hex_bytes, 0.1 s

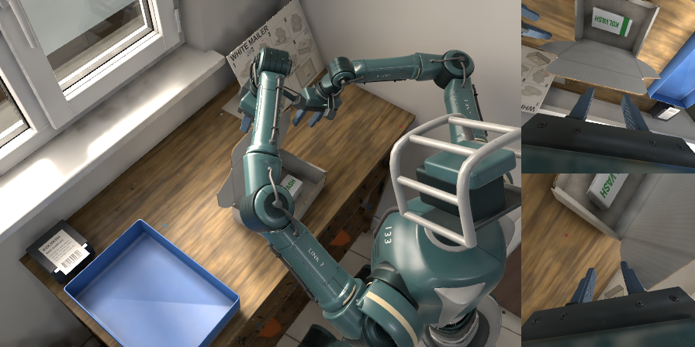R 126 1030 934, -39 92 0, -89 -38 -25, 45. L -22 854 781, -23 96 14, -54 0 -84, 50. Base. Camera 1185, 0 81 59, 100 0 0

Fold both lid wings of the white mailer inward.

7C880D7E778382F7389F48008008008008008008C2800800800
